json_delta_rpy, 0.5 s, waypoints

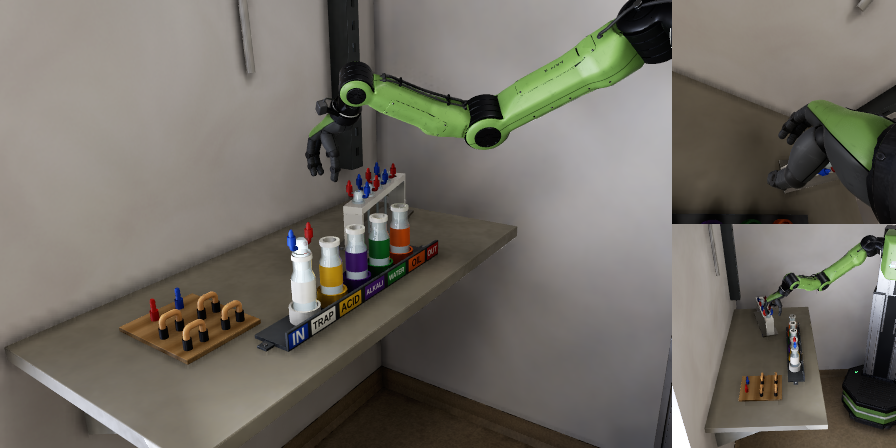R 534 -579 1020, 0 0 -100, 11 -99 0, 52, tips 15 13 125, 24 81 126, 6 80 125, -10 40 66. Base. Camera 1081 567 1344, -42 -85 -33, -89 46 -4

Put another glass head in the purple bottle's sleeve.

{"arm": {"position": {"x": -0.5, "y": 0.2, "z": 0.0}, "rotation": {"roll": 0.1, "pitch": -0.1, "yaw": 0.1}, "thumb": {"thumb_x": 0.0, "thumb_y": -0.2, "thumb_z": 0.0}, "index": {"index_x": 0.0, "index_y": 0.1, "index_z": 0.0}, "middle": {"middle_x": 0.0, "middle_y": 0.1, "middle_z": 0.0}, "ring": {"ring_x": 0.0, "ring_y": 0.0, "ring_z": -0.6}}, "base": {"forward": 0.0, "left": 0.0, "turn_left": -9.3}}
